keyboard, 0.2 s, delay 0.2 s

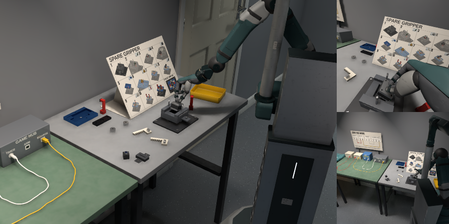R 101 914 1759, -30 88 -38, -75 3 66, 0, tips 15 39 124, 16 56 125, 7 45 63. Base. Camera 1017, 3 49 87, 100 -6 0

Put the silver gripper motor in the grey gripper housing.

> a2 f1 s3
